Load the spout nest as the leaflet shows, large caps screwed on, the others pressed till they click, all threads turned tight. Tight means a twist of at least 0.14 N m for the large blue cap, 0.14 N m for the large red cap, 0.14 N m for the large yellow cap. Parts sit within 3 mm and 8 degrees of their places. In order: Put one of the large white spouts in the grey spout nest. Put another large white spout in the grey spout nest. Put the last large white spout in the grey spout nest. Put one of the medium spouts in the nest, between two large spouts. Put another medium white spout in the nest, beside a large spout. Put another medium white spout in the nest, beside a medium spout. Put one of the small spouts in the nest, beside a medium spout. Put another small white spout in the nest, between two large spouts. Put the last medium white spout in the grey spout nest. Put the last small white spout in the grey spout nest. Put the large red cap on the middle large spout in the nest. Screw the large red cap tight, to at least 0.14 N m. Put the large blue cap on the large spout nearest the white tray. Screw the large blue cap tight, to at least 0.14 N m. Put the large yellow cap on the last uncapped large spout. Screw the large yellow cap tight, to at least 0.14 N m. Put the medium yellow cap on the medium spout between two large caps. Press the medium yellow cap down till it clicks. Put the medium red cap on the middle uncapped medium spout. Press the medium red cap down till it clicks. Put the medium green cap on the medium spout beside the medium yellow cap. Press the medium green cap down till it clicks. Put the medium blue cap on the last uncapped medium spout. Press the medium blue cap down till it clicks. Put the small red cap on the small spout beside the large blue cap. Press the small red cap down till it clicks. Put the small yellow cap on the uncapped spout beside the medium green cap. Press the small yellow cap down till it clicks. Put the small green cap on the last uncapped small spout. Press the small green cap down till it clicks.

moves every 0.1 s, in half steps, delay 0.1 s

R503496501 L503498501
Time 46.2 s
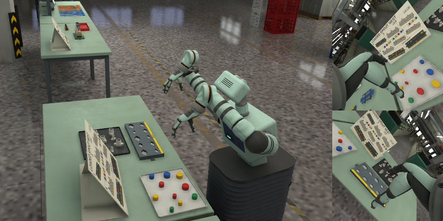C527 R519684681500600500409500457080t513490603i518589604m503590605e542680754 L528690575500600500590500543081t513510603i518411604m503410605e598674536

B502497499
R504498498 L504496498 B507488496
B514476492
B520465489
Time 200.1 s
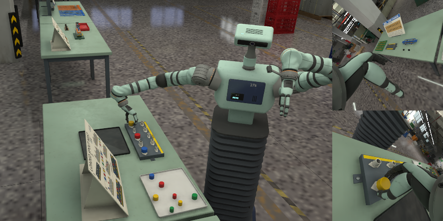C527 R458753711500600499593500464041t513513604i518566605m504566605e502691736 L621644551500600500520500598081t513510603i518411604m503410605e693620600

R503496501503396501500e472482470
R501496502503396501500e477472481
R501494502503406501500e486472493
R503496501502442499500
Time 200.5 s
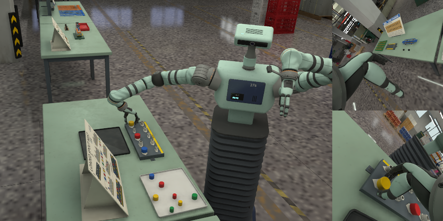C527 R458753711500600499592501539041t513513604i518566605m504566605e497687732 L621644551500600500520500598081t513510603i518411604m503410605e693620600

R503496503
hold
hold
Rt500503500i500497500m500498500
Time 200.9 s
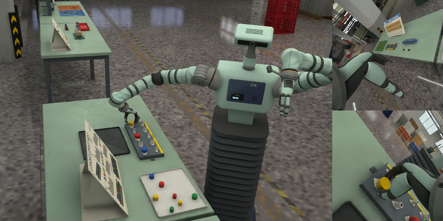C527 R458753711500600500588500547041t513513604i518566605m504566605e497686732 L621644552500600500520500598081t513510603i518411604m503410605e693620600

Rt500505500i500495500m500496500
R501496502501500502500t500505500i500495500m500496500
Rt500504500i500495500m500496500
Rt500504500i500495500m500496500
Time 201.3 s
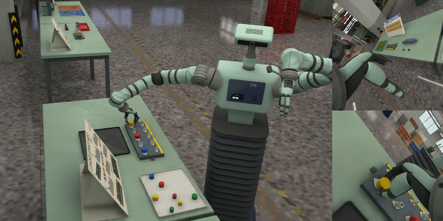C527 R457753711500600500588500547032t513517604i518561605m504562605e497686732 L621644551500600500520500598081t513510603i518411604m503410605e693620600

Rt500504500i500499500m500496500
Rt500499500m500496500
R503498501500506500500t500501500i500498500m500501500
R503500501500544500500t500508498i499492498m500499499
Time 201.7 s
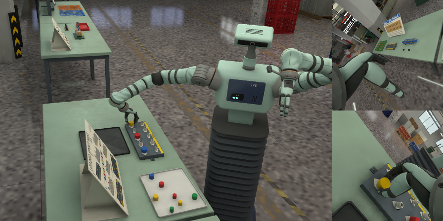C527 R458753711500600500589500545030t513517605i518561606m504559605e497686732 L621644551500600500520500598081t513510603i518411604m503410605e693620600

R503500501500584500500t501517496i499488497m500496499
R501500502500598500500t502521494i499486496m500493498
R501500502498600501500
R503500501498602501500i499486496
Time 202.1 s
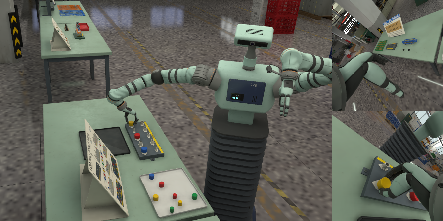C527 R458754711500600501597500476026t511520604i518559605m504559605e498685734 L621644551500600500520500598081t513510603i518411604m503410605e693620600

R503500501498602501500t504519495
R501500502500602500500e557526554
R501500502500602500500e573542556
R503500501498604501500
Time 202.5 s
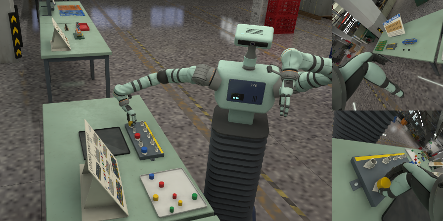C527 R458754711501600501551501414026t513520604i517559605m504558605e510690745 L621644551500600500520500598081t513510603i518411604m503410605e693620600

R501500502499604503500e582524555
R502500504499602503500
R503500503499602503500e581514542
R503500501501602502500e583532526
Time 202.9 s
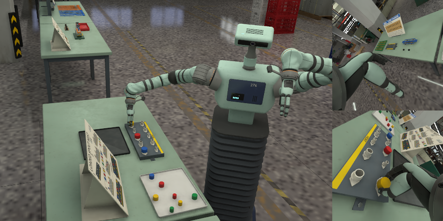C527 R458754711501600501474501403026t513519604i517559605m504558605e527693756 L621644552500600500520500598081t513510603i518411604m503410605e693620600

R503500501499602503500e582552509
R501500502499602503500e570556497
R503500501501602502500e555554486
R503500501501602502500
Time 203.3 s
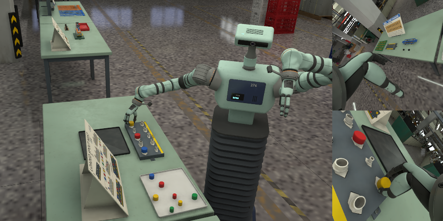C527 R458754711501600500413501450026t513520604i517559605m504558605e542704756 L621644551500600500520500598081t513510603i518411604m503410605e693620600

R501500502501602502500e528580449
R500500500501604502500t501520494
R501500502501602502500
R502500504503588501500
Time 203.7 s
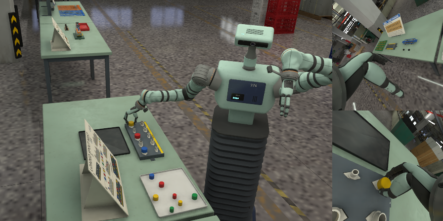C527 R458754711500600498403501525026t509520604i518559605m504559605e544721742 L621644551500600500520500598081t513510603i518411604m503410605e693620600

R502500504504572500500t507519495m500493498
R502500504504556500500
R502498506502540499500t511519495
R504498505502522499500
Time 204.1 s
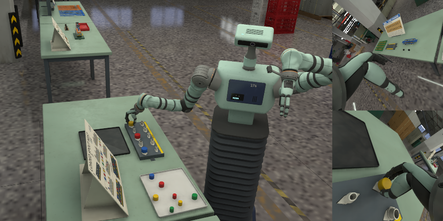C527 R457754711500600498423501563026t507520604i519558605m504559605e541730728 L621644551500600500520500598081t513510603i518411604m503410605e693620600

hold
R505498507t512520495i498488497
hold
Rt509515497i498491498m500495499
Rt502505499i499497499m500498499
Rt499500500i500500499m500501500
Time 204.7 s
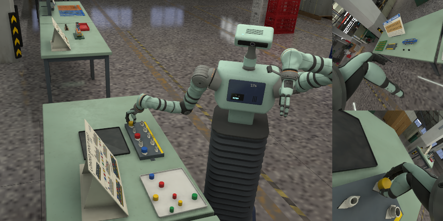C527 R457754711500600499424500565026t509520604i519558605m504559605e541731726 L621644551500600500520500598081t513510603i518411604m503410605e693620600

R502498506t499499500i500501500
R502494504t500499500i500501500m500503500
R503484501t500498499i500502500m500503500
R503470497t501494500i500506500m500506500
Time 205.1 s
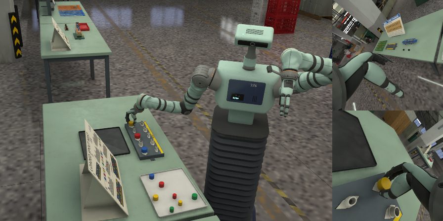C527 R458754712500600499425500566031t508517604i519560605m504561605e541731726 L621644552500600500520500598081t513510603i518411604m503410605e693620600

R510458472500488500500t503489500i499511500m500510500
R519456442500472500500t504491500m500508500
R526468413500458500500t503495500e499502492
R532484395500450500500e498500496
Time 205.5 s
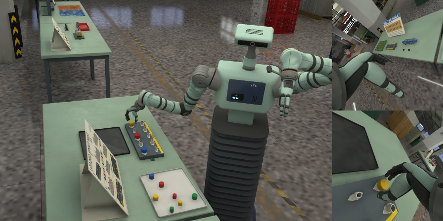C527 R460746702500600500416500554050t511508604i518570605m504570605e540732723 L621644551500600500520500598081t513510603i518411604m503410605e693620600

R535494388500446500500e494500496
R534496386500444500500t501500500e488500492
R534498386499444498500e480500489
R534498386497444499500e474498485
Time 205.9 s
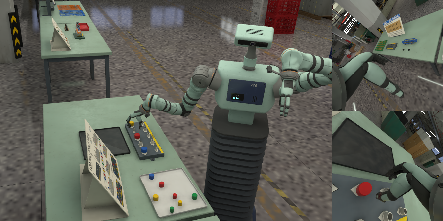C527 R467745677500600501401499516051t512507604i518571605m504571605e537732721 L621644551500600500520500598081t513510603i518411604m503410605e693620600

R534498386497444499500e467498479
R536496385497444499500e462496472
R536496385497444499500e459496465
R534498386497444499500e455494460
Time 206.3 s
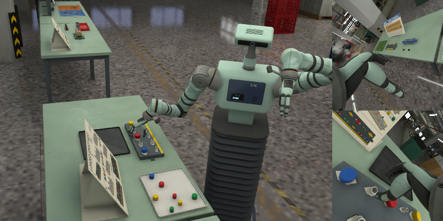C527 R474745651500600501404500474051t512507604i518571605m504571605e529732715 L621644551500600500520500598081t513510603i518411604m503410605e693620600

R534498384497444499500e452492453
R534496384497444499500e453490446
R534496386497444499500
R534496386498444501500
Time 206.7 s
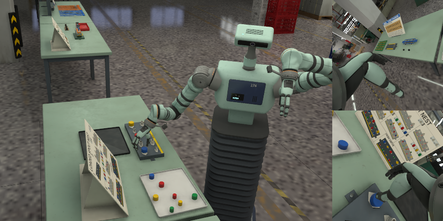C527 R481745625500600501423501436051t512507604i518571605m504571605e518730703 L621644551500600500520500598081t513510603i518411604m503410605e693620600

R536496385498444501500
R534496386497444499500
R534496386499444498500
R534496384497446499500
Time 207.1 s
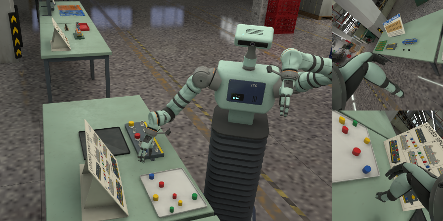C527 R488745599500600501457501410051t512507604i518571605m504571605e510725685 L621644551500600500520500598081t513510603i518411604m503410605e693620600

R534496384497446499500e492474399
R534496386497444499500e501470393
R534498386497444499500e507462388
R533502388498446501500e517454386
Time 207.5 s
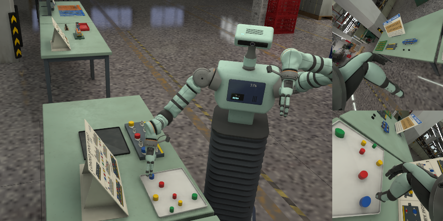C527 R495746573501600501498501400051t512507604i518571605m504571605e509718661 L621644551500600500520500598081t513510603i518411604m503410605e693620600

R531514403498454501500e527454393
R526528422498464501500e534456410
R516530454496478502500
R506524484496490502500
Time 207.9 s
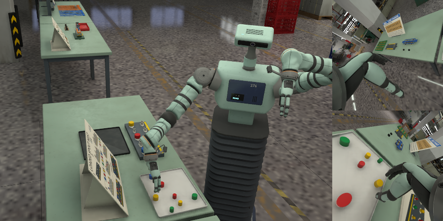C527 R501750552500600501530501404051t512507604i518571605m504571605e514709642 L621644551500600500520500598081t513510603i518411604m503410605e694620601

R504514498
hold
hold
hold
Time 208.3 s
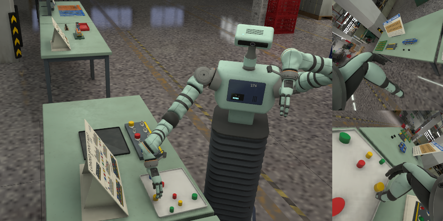C527 R501753551500600500532500405051t512507604i518571605m504571605e515709641 L621644552500600500520500598081t513510603i518411604m503410605e694620601

hold
hold
hold
R499496503
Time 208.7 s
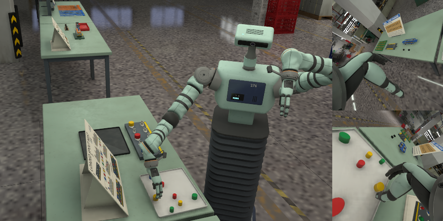C527 R501754551500600500532500405051t512507604i518571605m504571605e515709641 L621644551500600500520500598081t513510603i518411604m503410605e694620601

hold
hold
hold
R503508501t500507500i500494500m500495500
R503522501
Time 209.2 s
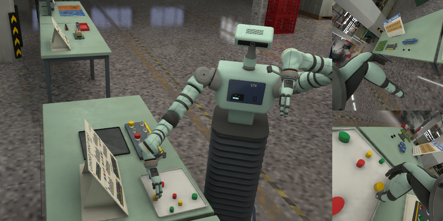C527 R501754551500600500532500405051t512507604i518571605m504571605e516709641 L621644551500600500520500598081t513510603i518411604m503410605e694620601

R501524502
R501520502t500504500i500495500m500495500
R503510503t500504500i500495500
Rm500496500
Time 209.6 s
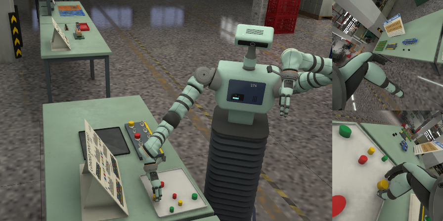C527 R501760551500600500532500405037t513514604i518564605m504565605e517709640 L621644551500600500520500598081t513510603i518411604m503410605e694620601

Rt500503500i500496500m500496500
Rt500503500i500496500m500496500
Rt500503500i500496500m500496500
Rt500503500i500496500m500496500
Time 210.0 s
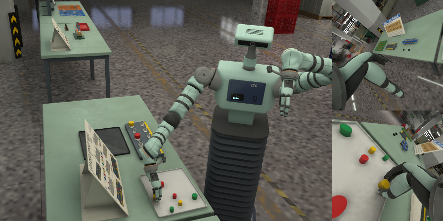C527 R501760551500600500532500405028t513518604i518559605m504560605e517710640 L621644551500600500520500598081t513510603i518411604m503410605e694620601

Rt500503500i500496500m500496500
Rt500503500i500496500m500496500
Rt500503500i500496500m500496500
Rt500499500i500501500m500496500
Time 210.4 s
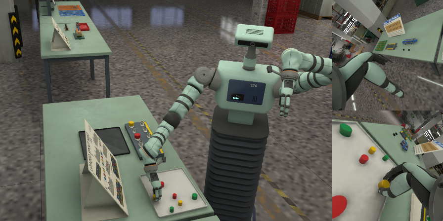C527 R501760551500600500532500405022t513520604i518555605m504555605e517710640 L621644551500600500520500598081t513510603i518411604m503410605e694620601

Rt500501500i500499500m499500500
R501494502t501506499i499497499m500500499
R501484502
R502468504
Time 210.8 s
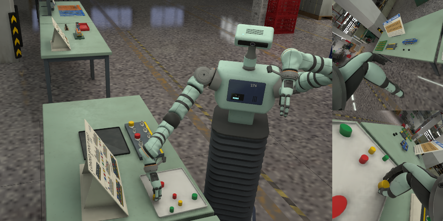C527 R501759551500600500532500405021t513521604i518554605m503555605e516709640 L621644551500600500520500598081t513510603i518411604m503410605e694620601

R499448518t500504499m500498500
R492434538
R484444572t500505499i500496499
R475464601
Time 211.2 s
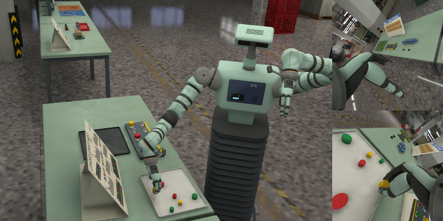C527 R500748557499600500532500405021t513521604i517554605m503555605e511713650 L621644551500600500520500598081t513510603i518411604m503410605e694620601

R473482616t500506499i500495499m500498499
R472494618
R472498618e478516603
R473498616t500507499i500496499e484510602
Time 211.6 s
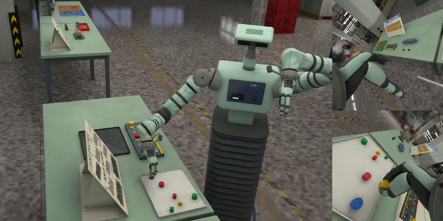C527 R494745582499600499532500405020t512521604i518553605m503555605e504718674 L621644552500600500520500598081t513510603i518411604m503410605e694620601

R473498616e487502603
R473498617e491498603
R472498620e499494602
R472498618e505490600
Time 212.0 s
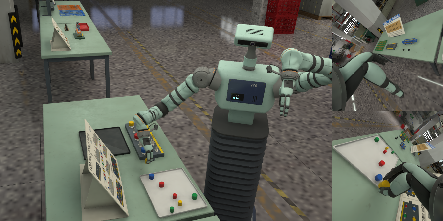C527 R488745607499600499532500405020t512522604i518553605m503555605e503718698 L621644551500600500520500598081t513510603i518411604m503410605e693620600

R473498617e512486595
R473498617e516486591
R473498616e523484586
R474500613e526482578
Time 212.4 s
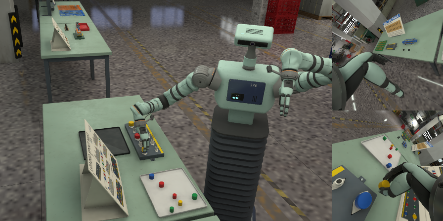C527 R482745633500600499532500405020t512522604i518553605m503555605e508715719 L621644552500600500520500598081t513510603i518411604m503410605e693620600

R477502605e527482569
R480506591e525488555
R486506564e518494533
R491508536
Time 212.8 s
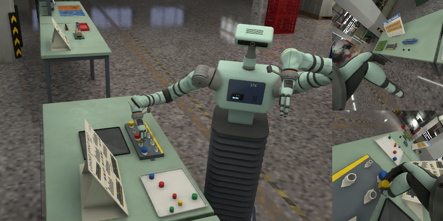C527 R477746654500600500532500405020t512522604i518553605m503555605e514713731 L621644552500600500520500598081t513510603i518411604m503410605e693620600

R496504517
hold
hold
hold
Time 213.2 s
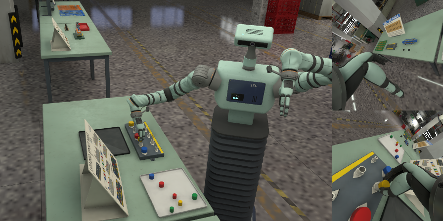C527 R476748657500600500532500405020t512522604i518553605m503555605e514713732 L621644551500600500520500598081t513510603i518411604m503410605e693620600

R507504501
R511510500499500503500
R508512499
R504514500
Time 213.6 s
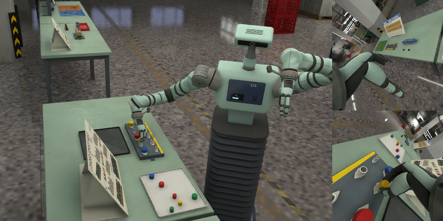C527 R477750657499600500532500405020t512522604i518553605m503555605e516715732 L621644551500600500520500598081t513510603i518411604m503410605e693620600

R501516502
R501514502
hold
hold
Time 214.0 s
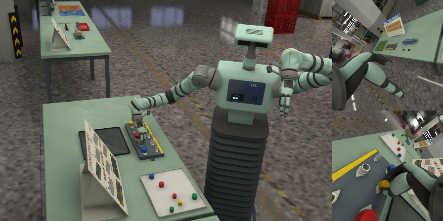C527 R477753657499600500532500405020t512522604i518553605m503555605e517716731 L621644551500600500520500598081t513510603i518411604m503410605e693620600

hold
R503498501500498500500t501505499i500497499
Rt500502500i500499500m500499500
Rt500499500i500501500m500501500
R501494502t500499500i500502500m500502500
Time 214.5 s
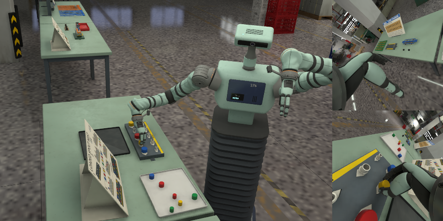C527 R477753657499600500533500405021t512521605i518554605m503555605e517716731 L621644551500600500520500598081t513510603i518411604m503410605e693620600

R501478502t500498500i500502500m500502500
R503464503t500498500i500503500m500503500
R501466508t500495500i500506500m500505500
R495474515t501497500
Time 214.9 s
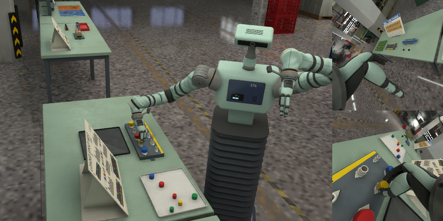C527 R477749658499600500533500405025t512519605i518557605m503558605e515713733 L621644551500600500520500598081t513510603i518411604m503410605e693620600

R492486523i500504500
R488498529
R493508520
R499516509e511514495
